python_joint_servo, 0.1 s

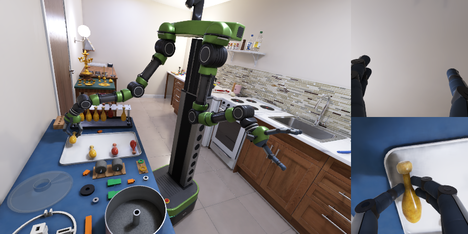R joints 3 29 56 -10 -45 -157, 709 -259 51, 3 8 -100, -94 34 0, 11, tips 0 -15 144, 12 9 146, -12 16 146. L joints 78 -8 131 1 -69 -1, 193 731 377, 22 97 8, 2 8 -100, 126, tips 0 75 145, 12 -74 147, -12 -74 147. Torso joints 709. Base. Camera 864 795 652, -65 -66 -39, -75 65 15
right.servo_j([0.060, 0.511, 0.972, -0.166, -0.793, -2.744])
right.gripper.move(0.011)
right.move_thumb(0.000, -0.015, 0.144)
right.move_index(0.012, 0.009, 0.146)
right.move_middle(-0.012, 0.016, 0.146)
left.servo_j([1.365, -0.138, 2.287, 0.014, -1.198, -0.012])
left.gripper.move(0.126)
left.move_thumb(0.000, 0.075, 0.145)
left.move_index(0.012, -0.074, 0.147)
left.move_middle(-0.012, -0.074, 0.147)
torso.move(0.709)
base.move(0.000, 0.000, 0.000)

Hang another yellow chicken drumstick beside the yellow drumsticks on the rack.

right.servo_j([0.004, 0.463, 1.145, -0.330, -0.984, -2.726])
right.gripper.move(0.000)
right.move_thumb(0.000, 0.001, 0.137)
right.move_index(0.012, -0.005, 0.140)
right.move_middle(-0.012, 0.003, 0.141)
